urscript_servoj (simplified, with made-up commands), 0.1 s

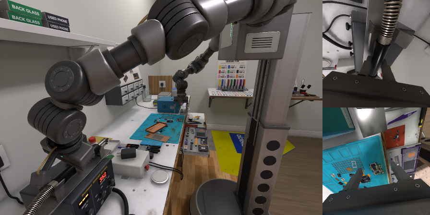R joints 33 47 -68 103 -65 -33 42, 363 -271 139, 2 18 -98, -100 9 0, 80. L joints 71 42 -116 30 -29 44 7, 642 531 241, 33 -37 -87, 93 -6 37, 29. Torso joints 915. Base. Camera 329 843 528, 16 -94 -30, -99 -16 -3
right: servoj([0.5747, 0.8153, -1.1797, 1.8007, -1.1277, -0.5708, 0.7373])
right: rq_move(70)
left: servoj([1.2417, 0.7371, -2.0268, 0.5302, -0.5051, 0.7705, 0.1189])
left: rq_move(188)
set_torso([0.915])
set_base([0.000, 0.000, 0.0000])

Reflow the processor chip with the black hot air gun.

right: servoj([0.5759, 0.8139, -1.1798, 1.7986, -1.1289, -0.5699, 0.7374])
left: servoj([1.2257, 0.7219, -2.0332, 0.4957, -0.4847, 0.7879, 0.1168])
left: rq_move(255)
set_base([0.000, 0.000, -0.0005])
